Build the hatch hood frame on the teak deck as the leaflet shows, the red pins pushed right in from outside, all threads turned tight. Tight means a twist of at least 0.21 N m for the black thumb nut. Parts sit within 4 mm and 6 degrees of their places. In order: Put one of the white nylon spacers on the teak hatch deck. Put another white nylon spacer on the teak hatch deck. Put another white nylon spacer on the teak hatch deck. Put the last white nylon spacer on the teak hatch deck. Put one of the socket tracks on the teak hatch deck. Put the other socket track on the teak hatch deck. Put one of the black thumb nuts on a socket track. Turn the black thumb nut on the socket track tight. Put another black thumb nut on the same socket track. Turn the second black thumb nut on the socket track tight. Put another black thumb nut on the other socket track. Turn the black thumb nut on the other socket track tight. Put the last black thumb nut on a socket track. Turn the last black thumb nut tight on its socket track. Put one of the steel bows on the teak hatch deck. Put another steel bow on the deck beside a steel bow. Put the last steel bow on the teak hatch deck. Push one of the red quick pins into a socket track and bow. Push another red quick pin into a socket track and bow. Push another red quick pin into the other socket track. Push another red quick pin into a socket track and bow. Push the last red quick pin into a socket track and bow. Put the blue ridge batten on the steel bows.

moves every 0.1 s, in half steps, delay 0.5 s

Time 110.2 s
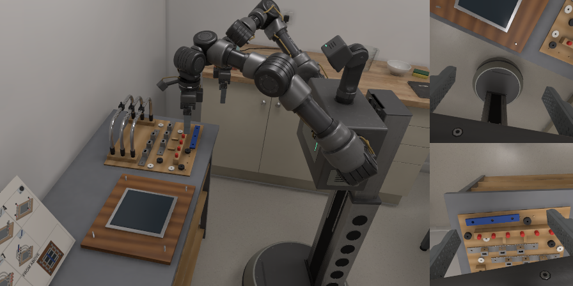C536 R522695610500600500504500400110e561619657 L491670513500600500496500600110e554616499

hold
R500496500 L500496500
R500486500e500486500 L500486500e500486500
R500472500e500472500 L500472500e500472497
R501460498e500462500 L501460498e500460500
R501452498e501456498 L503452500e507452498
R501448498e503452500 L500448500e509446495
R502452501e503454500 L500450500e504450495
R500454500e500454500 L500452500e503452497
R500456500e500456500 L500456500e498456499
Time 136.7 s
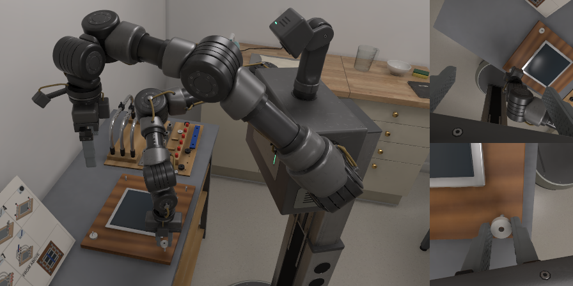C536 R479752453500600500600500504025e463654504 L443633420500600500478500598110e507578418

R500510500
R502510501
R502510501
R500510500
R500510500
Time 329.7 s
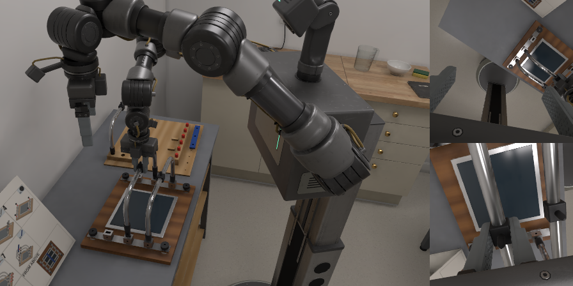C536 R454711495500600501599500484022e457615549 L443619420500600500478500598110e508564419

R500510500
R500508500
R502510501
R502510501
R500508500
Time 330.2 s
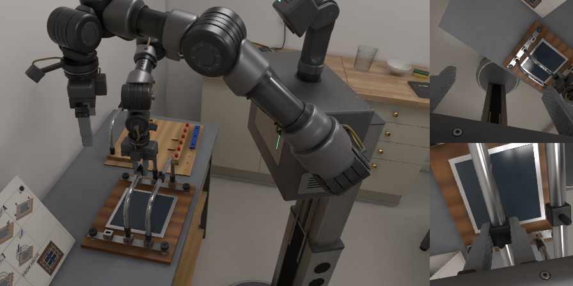C536 R454714495500600500599500484022e457618549 L443619420500600500478500598110e508564419

R500504500
hold
hold
R500502500500500500512
hold
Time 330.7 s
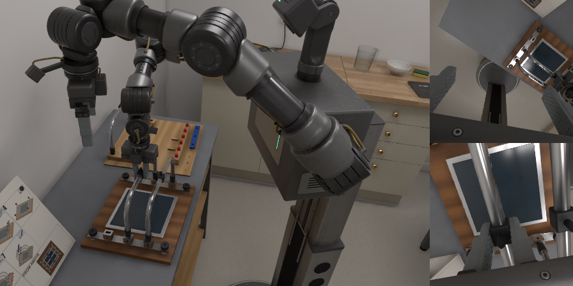C536 R454717495500600500599500484022e457620548 L443619420500600500478500598110e508564419

hold
hold
R503496500
R503480500
R500458500
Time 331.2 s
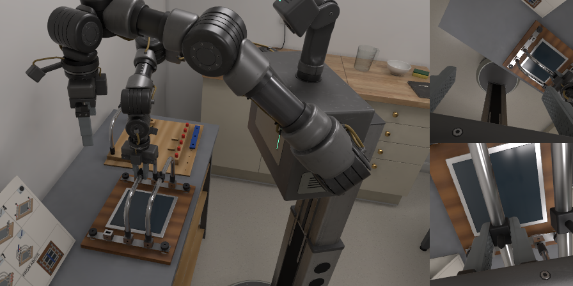C536 R454717495500600500599500484026e457620548 L443619420500600500478500598110e508564419

R497440503e506452505
R495434512
R488442534503498500500
R479456560504498498500
R469468588504500498500
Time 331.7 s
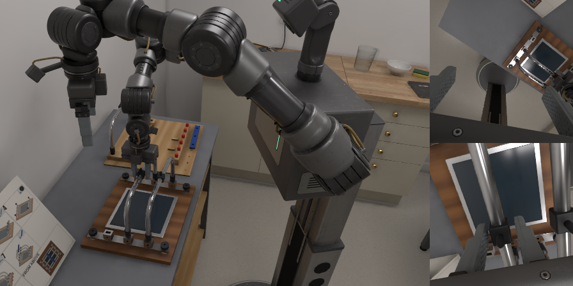C536 R454715495500600500599500484034e457617549 L443619420500600500478500598110e508564419

R460480607506500499500e526470576
R457490618506498499500e529466571
R458494616506498499500e529480568
R458498616506498499500e527496564
R457500615507498498500e525502557
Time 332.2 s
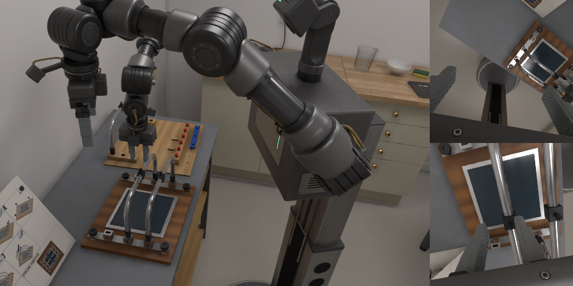C536 R451701502500600502599500485034e460608556 L443619420500600500478500598110e508564419

R457500615508500499500e525504552
R457502618507500501500e523506545
R457504618507498501500e521510541
R457504618507498501500
R457506618507498501500
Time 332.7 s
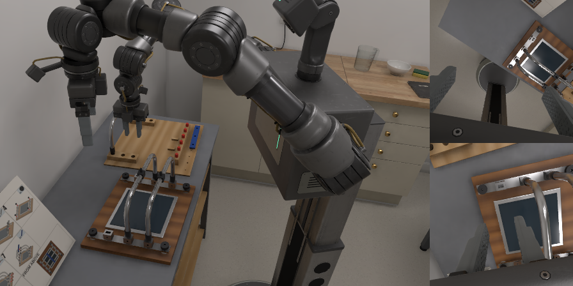C536 R440698535501600507599500486034e469603578 L443619420500600500478500598110e508564419

R457508618507498501500
R456510616507498501500
R455510614508500499500
R455514614508500499500
R458518608507498501500e478546479
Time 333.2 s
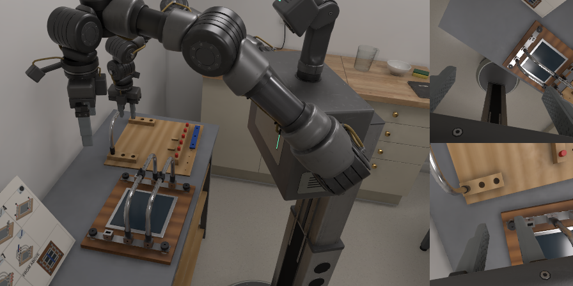C536 R429699564502599512599500487034e473605587 L443619421500600500478500598110e508564419

R463524594e476560475
R472530575504500501500
R480534546504500501500
R488530521
R493518505
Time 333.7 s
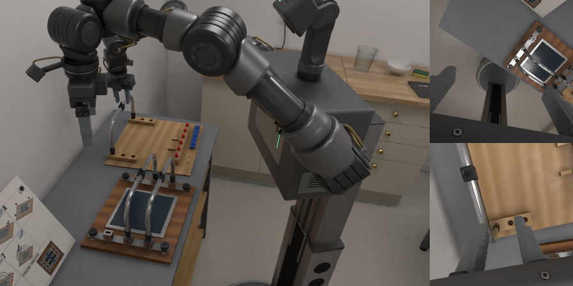C536 R417702599503598518599499488034e471613587 L443619420500600500478500598110e508564419

hold
hold
hold
R500512500
R501524498e498526496
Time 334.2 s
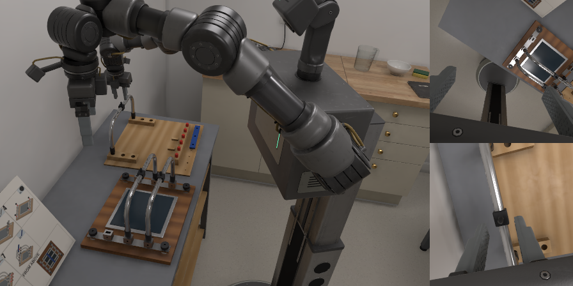C536 R412709613503598520599499489034e467624581 L443619421500600500478500598110e508564418

R501532498
R500532500
R500532500
R503532500
R500528500
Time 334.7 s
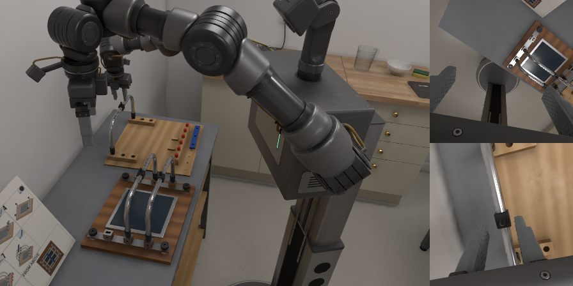C536 R412711613503598521599500489034e466627580 L443619420500600500478500598110e508564418

R500524500
R500514500
hold
hold
hold
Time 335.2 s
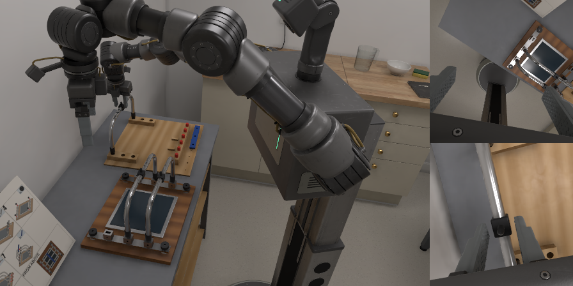C536 R412719613503598521599500489034e466633578 L443619420500600500478500598110e508564419

hold
R498500499500498500466
R498500499
hold
hold
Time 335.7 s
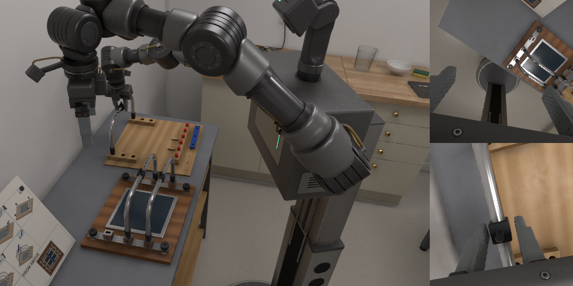C536 R412723613503598521599500489034e465636576 L443619420500600500478500598110e508564419

R503496500
R502478501
R500458500
R502440491
R507430479500502500500
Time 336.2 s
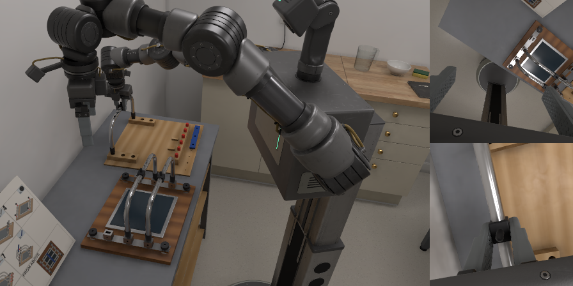C536 R411723613502598521599500490022e465636576 L443619420500600500478500598110e508564419

R513434453
R519448427
R523462400500500500500e518452525
R526474381e508458506
R528484372498502499500e497462487
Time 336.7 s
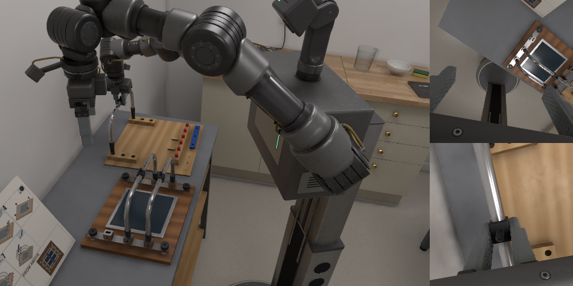C536 R412711611502598521599500489022e467626581 L443619421500600500478500598110e508564419

R529488371498502499500e489468473
R530492369e483468460
R531494372e478470448
R529496374498502499500e476478441
R529496371e475476430
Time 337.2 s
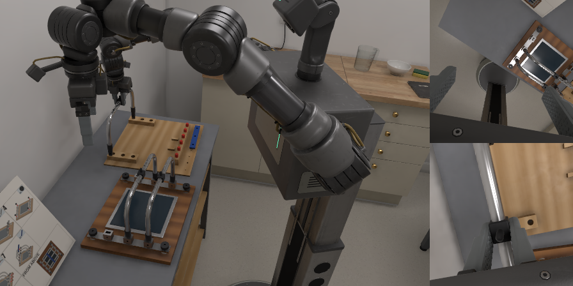C536 R417702585502598521599500488022e470614586 L443619421500600500478500598110e508564418

R529496371500502500500e474480421
R530498369e474490416
R531500372e477500418
R531502372498500499500e481490407
R528506375498502499500e486488398
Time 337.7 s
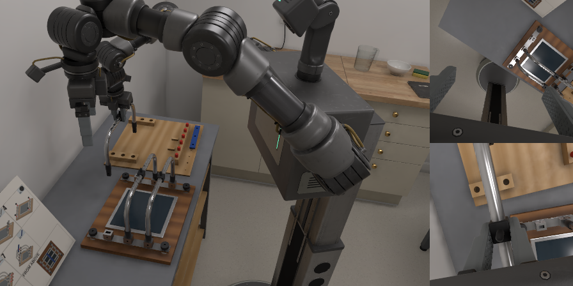C536 R425701552503598521599500486022e465607572 L443619421500600500478500598110e508564419

R529510381
R525518394
R519524417
R512528448
R506526474
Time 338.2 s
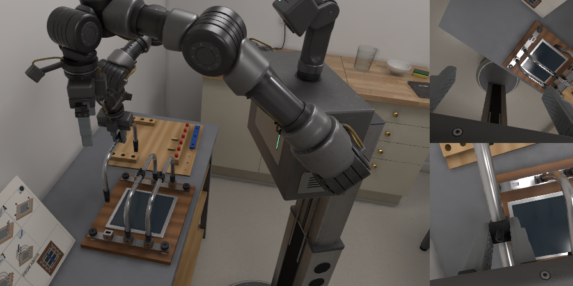C536 R432701517503598521599500485022e459604548 L443619420500600500478500598110e508564419

R502516491
R500504500
R502498501500502500500
hold
hold
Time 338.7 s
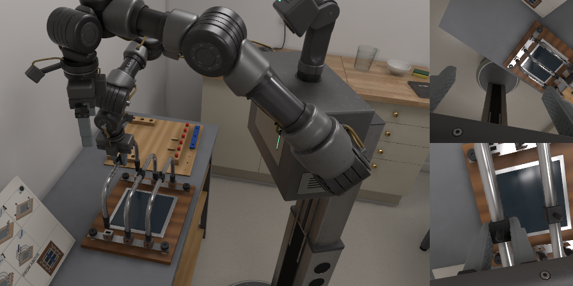C536 R436707498503598521599500485022e458609532 L443619420500600500478500598110e508564419

R500500500
R500504500
R503506500500498500500
R503508500
R503510500
